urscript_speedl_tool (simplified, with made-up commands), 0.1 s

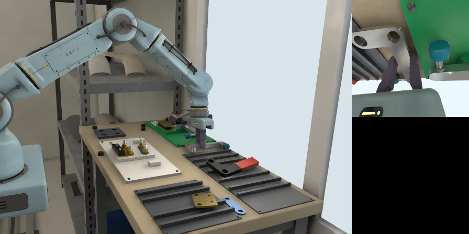R 90 344 1047, 5 99 -13, -31 14 94, 25. Base. Camera 352, 1 24 97, 100 -3 0

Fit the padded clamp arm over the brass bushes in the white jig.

speedl(in_tool([0.008, -0.007, -0.078, 0.00, 0.00, 0.00]), a=5)
rq_move(255)
set_base([0.000, 0.000, 0.00])
